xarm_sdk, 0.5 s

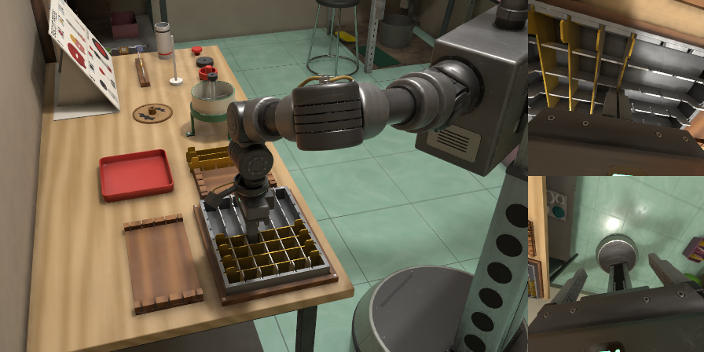R 380 -73 333, 0 0 -100, 0 -100 0, 110. L 272 577 24, 0 -1 -100, 85 -52 0, 1. Camera -356 1223 826, 55 -60 -58, -73 -68 0
right.set_servo_cartesian([379.7, -72.7, 332.8, 180.0, 0.0, 0.0])
right.set_gripper_position(850)
left.set_servo_cartesian([271.7, 576.6, 24.2, 180.0, 0.4, 58.6])
left.set_gripper_position(10)

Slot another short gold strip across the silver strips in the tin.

right.set_servo_cartesian([379.8, -72.4, 332.9, 180.0, 0.0, 0.0])
left.set_servo_cartesian([271.7, 575.7, 46.2, 180.0, 0.4, 58.5])
left.set_gripper_position(87)
